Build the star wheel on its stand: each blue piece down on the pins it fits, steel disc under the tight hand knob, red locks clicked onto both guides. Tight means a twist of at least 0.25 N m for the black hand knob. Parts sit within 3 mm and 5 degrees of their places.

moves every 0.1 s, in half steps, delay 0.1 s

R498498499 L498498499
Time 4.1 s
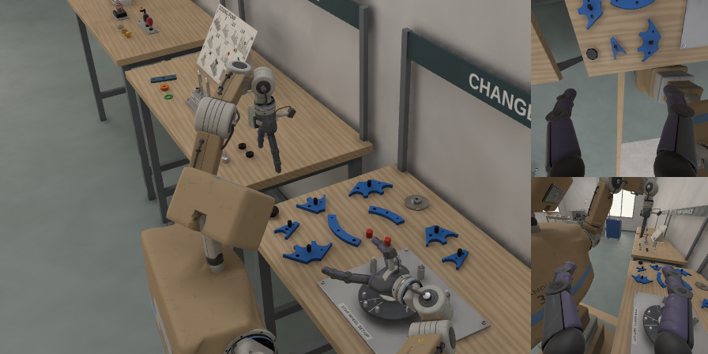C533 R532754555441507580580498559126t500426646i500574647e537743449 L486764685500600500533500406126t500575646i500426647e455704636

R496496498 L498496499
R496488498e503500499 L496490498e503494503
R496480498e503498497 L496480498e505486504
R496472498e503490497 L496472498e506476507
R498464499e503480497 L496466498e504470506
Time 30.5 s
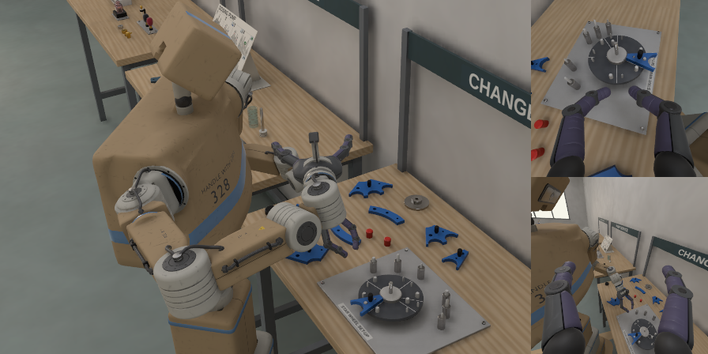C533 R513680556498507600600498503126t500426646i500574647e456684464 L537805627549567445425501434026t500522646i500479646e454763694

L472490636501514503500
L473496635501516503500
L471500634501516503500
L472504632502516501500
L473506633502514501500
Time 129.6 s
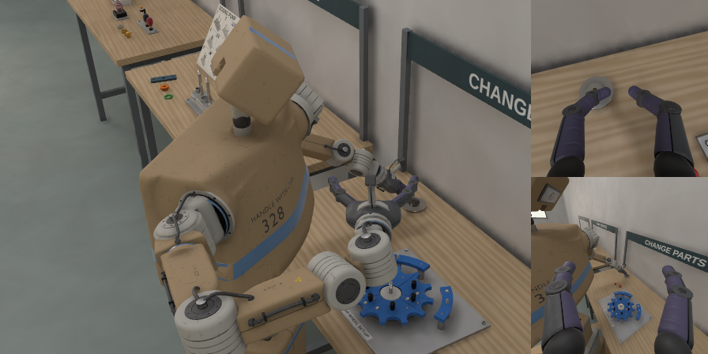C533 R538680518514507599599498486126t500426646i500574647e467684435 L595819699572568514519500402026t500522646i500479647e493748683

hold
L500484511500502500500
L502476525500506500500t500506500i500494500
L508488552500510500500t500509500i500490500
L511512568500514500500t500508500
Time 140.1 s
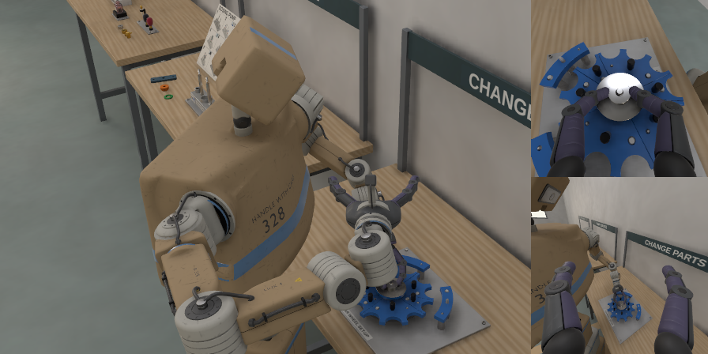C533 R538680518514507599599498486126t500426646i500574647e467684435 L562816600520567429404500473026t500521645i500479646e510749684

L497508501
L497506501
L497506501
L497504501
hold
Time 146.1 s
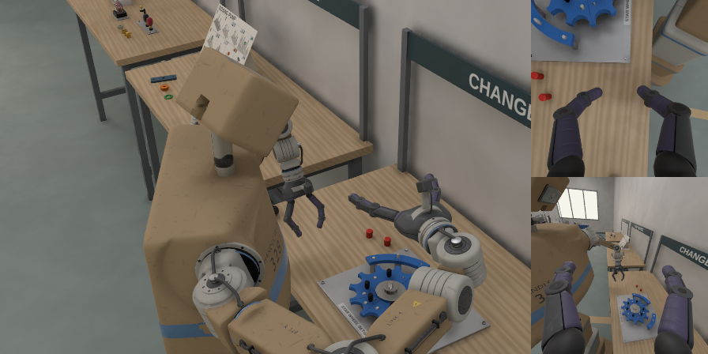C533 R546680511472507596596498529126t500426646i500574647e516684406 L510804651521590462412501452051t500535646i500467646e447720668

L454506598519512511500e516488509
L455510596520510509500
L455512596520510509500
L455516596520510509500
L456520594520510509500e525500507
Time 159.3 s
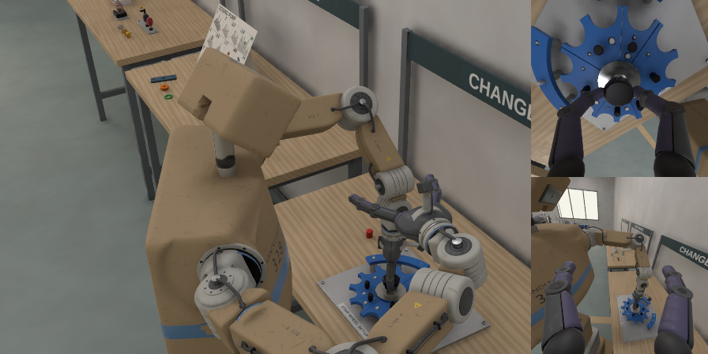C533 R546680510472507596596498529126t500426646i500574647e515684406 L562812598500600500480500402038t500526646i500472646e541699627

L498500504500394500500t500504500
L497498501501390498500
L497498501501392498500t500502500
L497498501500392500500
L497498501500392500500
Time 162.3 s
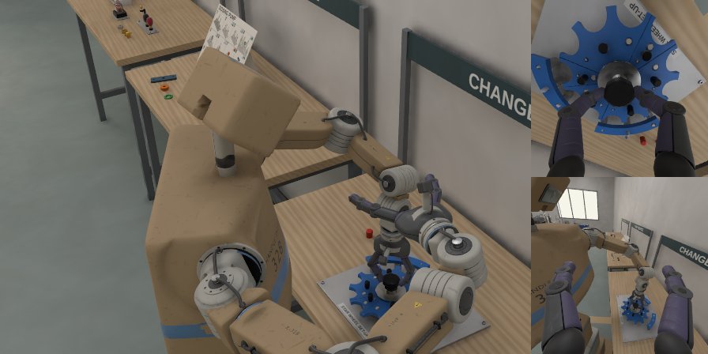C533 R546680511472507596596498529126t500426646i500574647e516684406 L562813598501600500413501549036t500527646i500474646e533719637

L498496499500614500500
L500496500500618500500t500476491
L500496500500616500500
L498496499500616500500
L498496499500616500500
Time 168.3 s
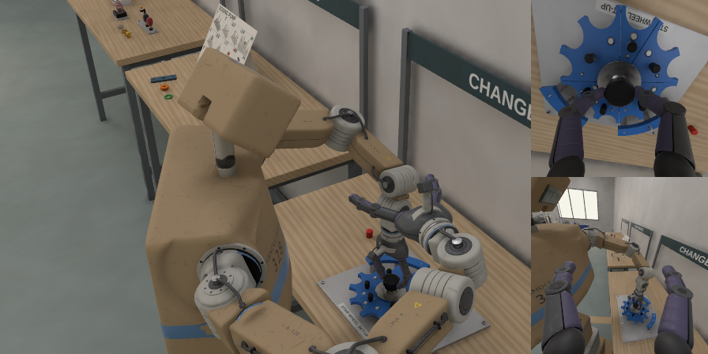C533 R546680511472507596596498529126t500426646i500574647e515684406 L562813599500600500439500580036t500527645i500474646e534717636

L498496499500616500500
L498496499500616500500
L498496499500614500500
L498496499500616500500e512474488
L498496499500614500500
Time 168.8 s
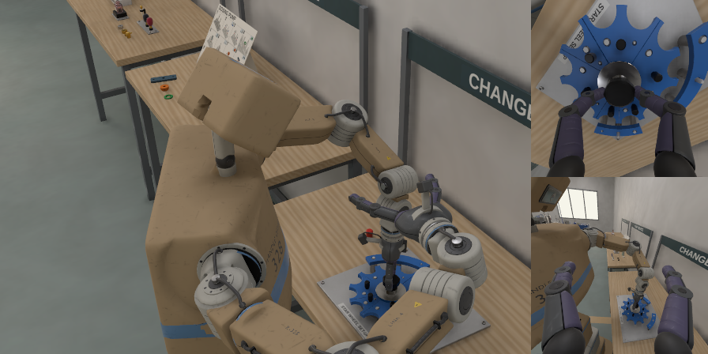C533 R546680511472507596596498529126t500426646i500574647e516684406 L562813599500600500538500593036t500527645i500474646e535713635

L498496499500614500500
L498496499500616500500
L498496499498616499500
L498496499498616499500
L498494499501616498500e507490490
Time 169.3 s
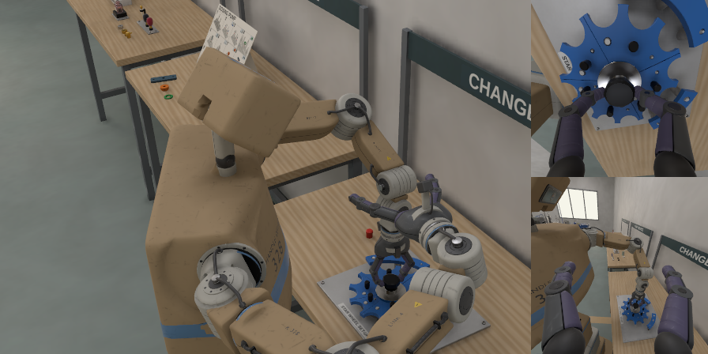C533 R546680511472507596596498529126t500426646i500574647e516684406 L562813599500600499599500515036t500527645i500474646e538708633

L498494499501614498500
L496496498500616500500e502502496
L496494498500618500500
L496494498500614500500e502504496
L496494498500616500500e502506496
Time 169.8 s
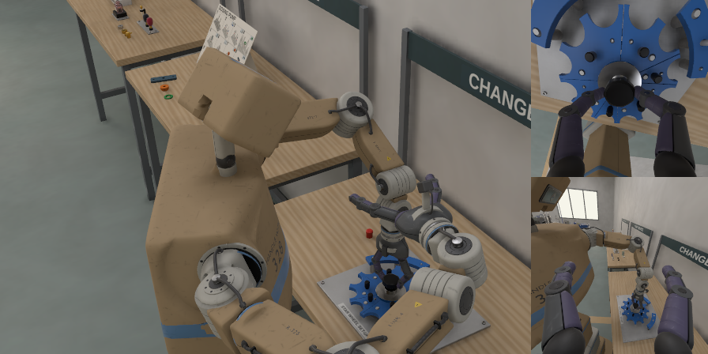C533 R547680511472507596596498529126t500426646i500574647e515684406 L562813599501600500563499423036t500527645i500474646e538706632

L496494498500614500500
L496496498500616500500e502502496
L496494498500610500500
L496494500500570500500
L497494501500528500500
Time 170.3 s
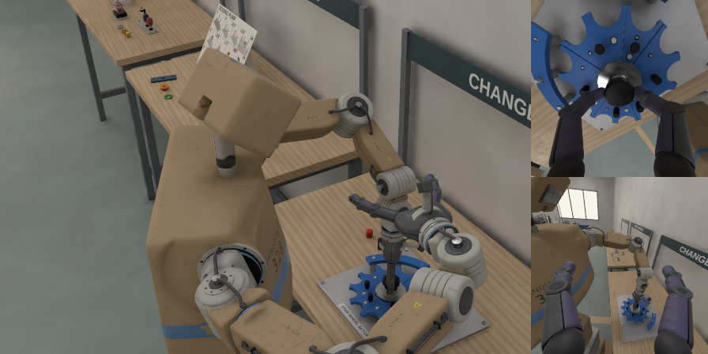C533 R546680511472507596596498529126t500426646i500574647e515685406 L562813599500600500472500404036t500526645i500474646e538706632

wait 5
L497492501
hold
hold
L497494501500488500500t500482494i500527490
L497494501500472500500t500494499i500510498
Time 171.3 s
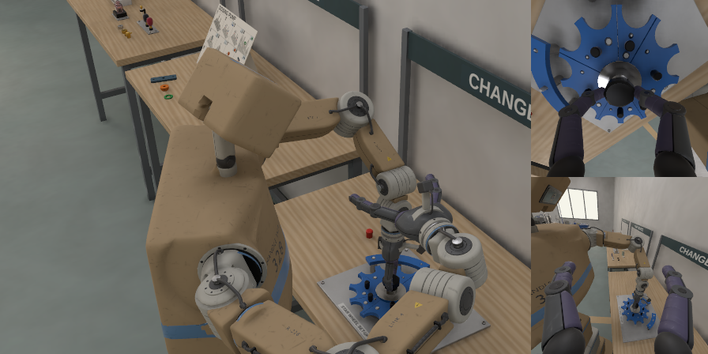C533 R547680511472507596596498529126t500426646i500574647e515684406 L562813599500600500467500406036t500527646i500474646e539705631

L497494501500440500500t500501500i500499500
L496494500498410499500t500503500i500497500
L496496500498396499500t500503500i500497500
L497498501500392500500
L497498501502392501500t500501500i500499500
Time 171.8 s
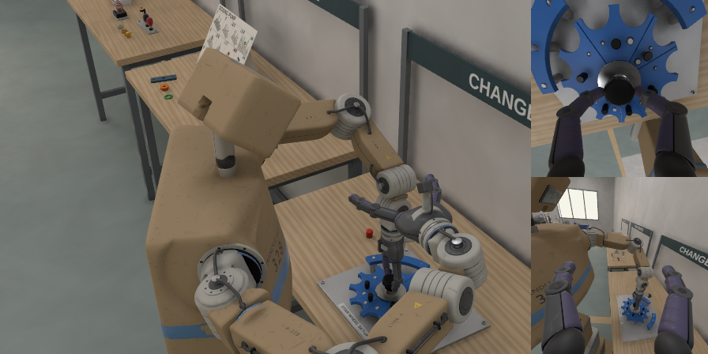C533 R546680511472507596596498529126t500426646i500574647e515684406 L562812599501600499525499403043t500530646i500470647e537709634

L497498501500390500500t500501500
L496498500500390500500i500499500
L497498501500392500500
L498498499500392500500
L497498501500392500500
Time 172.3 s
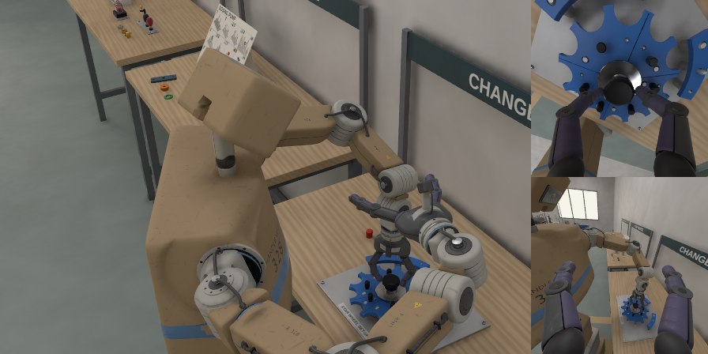C533 R546680511472507596596498529126t500426646i500574647e516684406 L562813599500600499594499466046t500531646i500469647e535714636

L496498500500390500500
L497496501500392500500
L498498499500390500500
L497498501500392500500
L497498501500392500500e497512497
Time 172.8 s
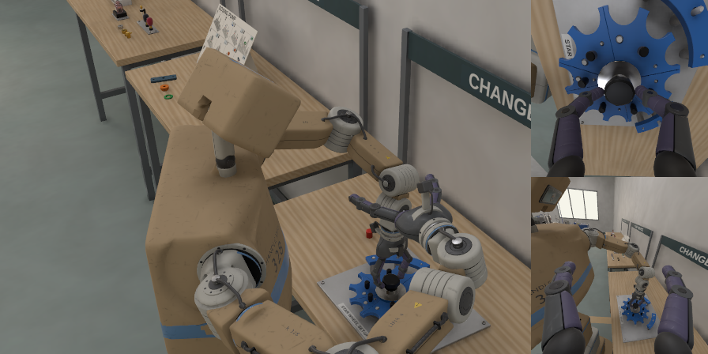C533 R546680511472507596596498529126t500426646i500574647e516684406 L562813599501600500581500559046t500531646i500469647e533719637

L497496501500394500500e502498495
L496498498500392500500
L498498499500390500500e504496495
L497498501500388500500
L497496501500390500500e503496497
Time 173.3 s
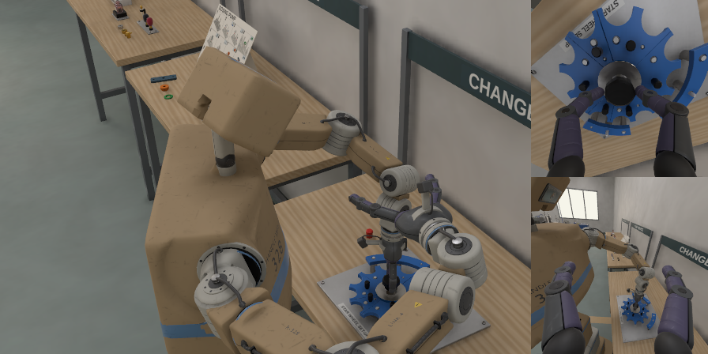C533 R546680511472507596596498529126t500426646i500574647e516684406 L562813599500600500498500600046t500531646i500469647e532721637

L496498500500394500500
L497496501500392500500e503494497
L497498501500388500500
L497496501498392499500t500495500i500506500e501500498
L497498501498394499500e500500500
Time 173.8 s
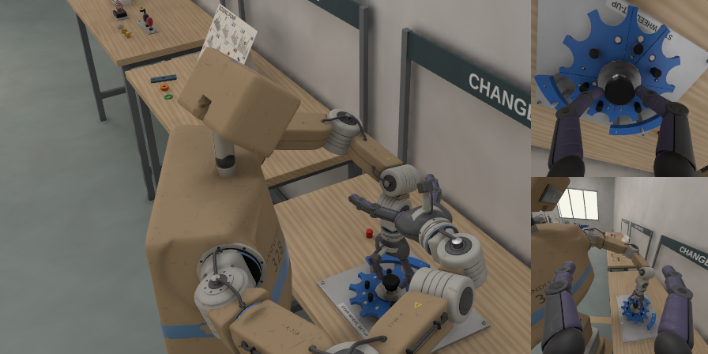C533 R546680511472507596596498529126t500426646i500574647e516684406 L562813599500600500415500553046t500531646i500469647e532721637

L497496501500404500500t500495500i500506500
L497498501500458500500t500496499i500507498
L498498499500522500500t500486496i500520493
L498498499500574500500t500478492i500532486e509484495
L498496499500602500500t500476491i500535485
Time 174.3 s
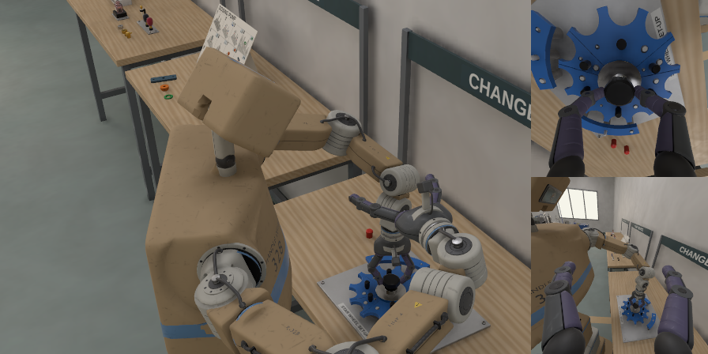C533 R546680511472507596596498529126t500426646i500574647e515684406 L562813599500600500400500505038t500528646i500473647e532721637

L497496501501612498500t500475491i500535485
L497496501501614498500
L497496501500616500500
L498496499500616500500
L498496499500616500500
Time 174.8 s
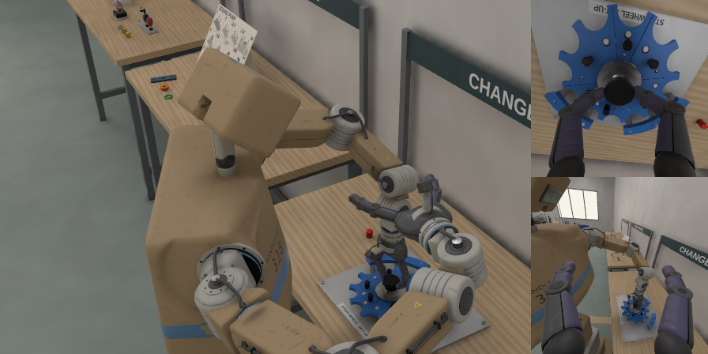C533 R546680511472507596596498529126t500426646i500574647e515684406 L562813599501600500448500585036t500527646i500474646e534717636

L498494499500616500500
L498494499500616500500e511476490
L498496499500616500500
L498496499500616500500
L498494499500618500500
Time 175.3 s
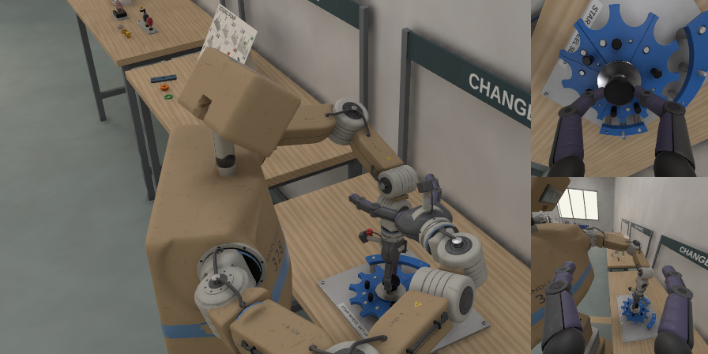C533 R546680511472507596596498529126t500426646i500574647e515684406 L562813599500600500546500589036t500527646i500474646e536712635

L498494499500614500500
L498494499500614500500e511474485
L497494501500616500500
L497494501500616500500e506490492
L498494499500614500500
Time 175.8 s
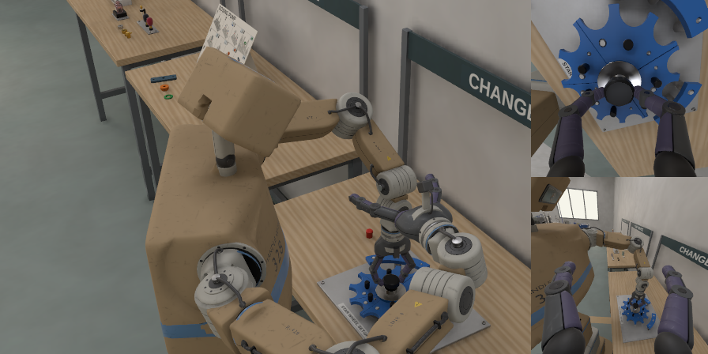C533 R547680511472507596596498529126t500426646i500574647e515684406 L562813599500600500600500505036t500526646i500474646e538706632

L497494501500614500500e501504498
L497494501498616499500
L497494501498618499500e500502500
L497494501501618498500e501502498
L497494501501616498500
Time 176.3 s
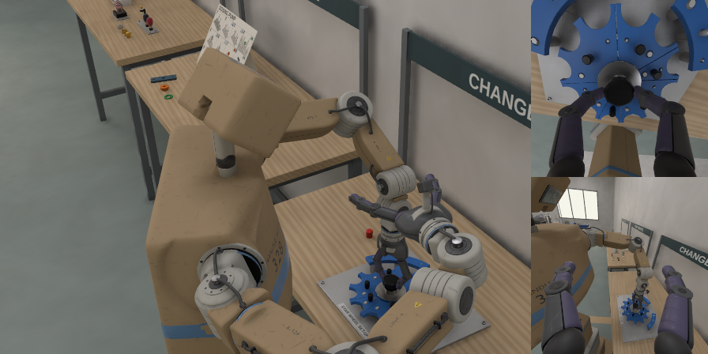C533 R546680511472507596596498529126t500426646i500574647e515684406 L562813599500600499556499417036t500526646i500474646e538706632

L497494501500614500500e501502498
L497494501500606500500
L497494501500568500500
L497494501500528500500
hold
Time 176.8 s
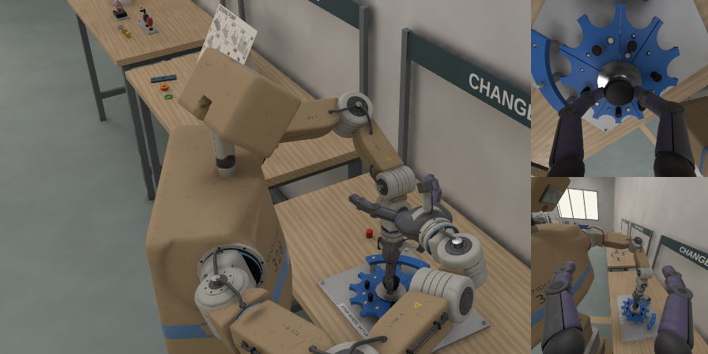C533 R546680511472507596596498529126t500426646i500574647e515684406 L562813599500600500469500405036t500526646i500474646e538706632

hold
L497496501500488500500t500482494i500528490
L497496501500472500500t500494499i500510498
L497496501500440500500t500501500i500499500
L497496501500410500500t500503500i500497500
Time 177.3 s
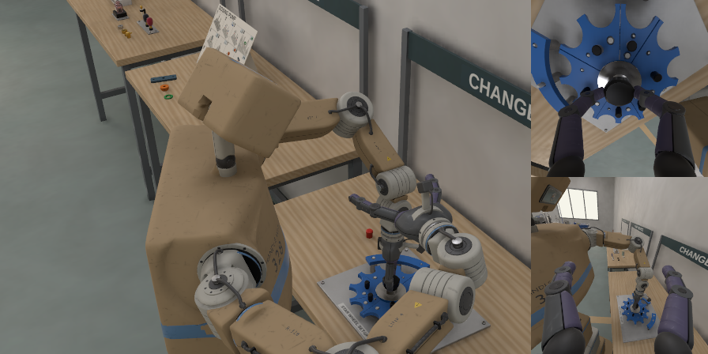C533 R546680511472507596596498529126t500426646i500574647e515684406 L562813599500600500475500403037t500527646i500473647e538706632

L497498501500392500500t500504500i500496500
L497498501501392498500
L496498500500392500500
L496498498500392500500
L497498501500390500500
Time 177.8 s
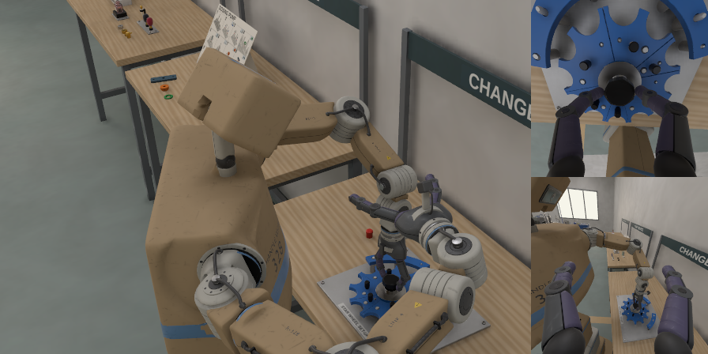C533 R546680511472507596596498529126t500426646i500574647e515684406 L562813599501600500559499419046t500531646i500469647e536711635

L497498501500390500500
L497498501500390500500
L497498501500390500500
L496498500500390500500
L497498501500392500500
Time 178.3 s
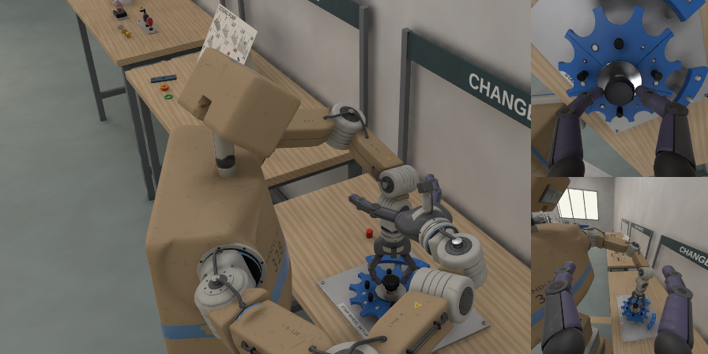C533 R546680511472507596596498529126t500426646i500574647e516684406 L562813599500600500600500504046t500532646i500469647e534717636

L497496501500392500500
L497496501500390500500
L497498501500392500500e497510497
L498498499500392500500e502498495
L496498498500392500500
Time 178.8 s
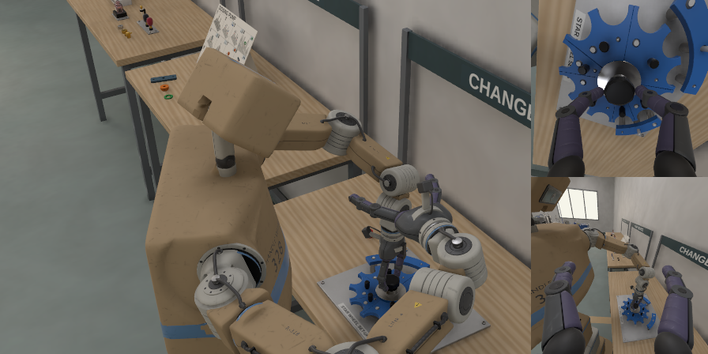C533 R546680511472507596596498529126t500426646i500574647e516684406 L562813599500600500553500585046t500532646i500469647e532721637

L498498499500390500500e502500496
L497498501500392500500
L497496501500390500500e503496497
L496498500500390500500e503496497
L497496501500390500500
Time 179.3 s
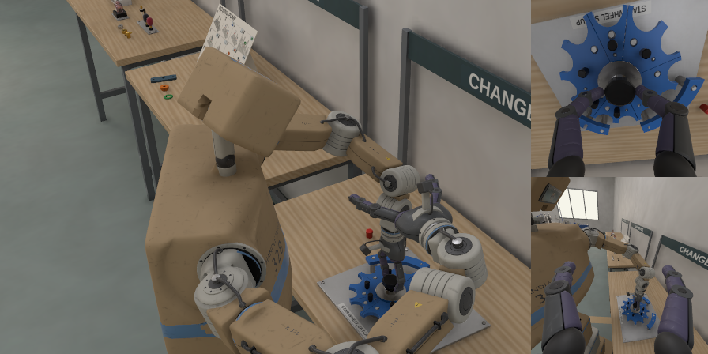C533 R546680511472507596596498529126t500426646i500574647e515684406 L562813599500600500460500592046t500532646i500469647e532721637

L497496501500390500500e502500496
L497498501500392500500t500495500i500506500e504496495
L498496499500390500500e504494495
L496498500500402500500t500498500i500506500
L497498501500456500500t500495499i500507498
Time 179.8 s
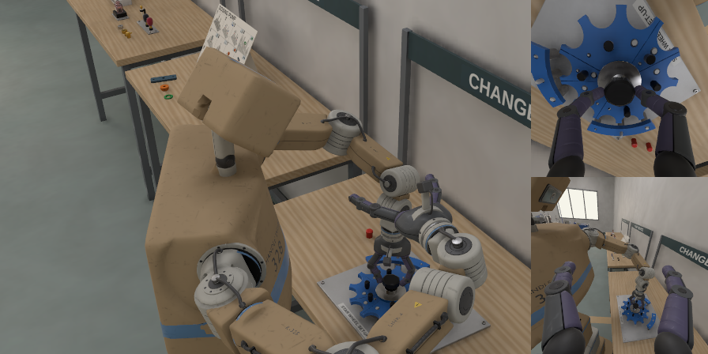C533 R546680511472507596596498529126t500426646i500574647e515684406 L562813599500600500402500519041t500529646i500472647e532721637

L497498501500522500500t500486495i500520493
L497498501500574500500t500477492i500532487
L497496501501602498500t500476491i500534485e511480496
L497496501498614499500t500475491i500535485
L499496502500616500500
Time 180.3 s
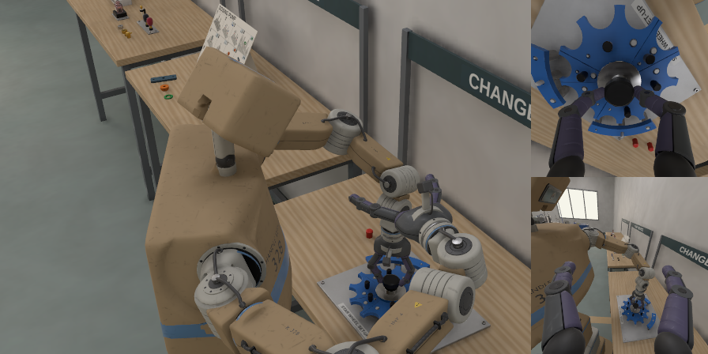C533 R546680511472507596596498529126t500426646i500574647e515684406 L562813599500600500408500539036t500527646i500474646e533719636

L499496502500618500500
L498496499500616500500t500476491
L498496499500616500500
L500496500500616500500
L498496499500614500500
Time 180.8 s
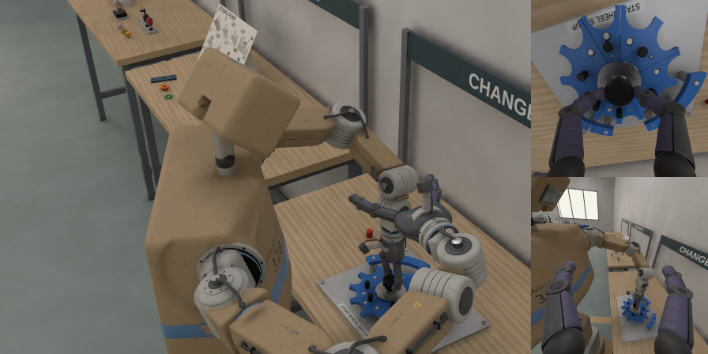C533 R546680511472507596596498529126t500426646i500574647e516684406 L562813599500600500488500599036t500527646i500474646e535715636

L498496499500616500500
L498496499500616500500e509476491
L498494499498618499500
L498496499500618500500
L498496499501616498500
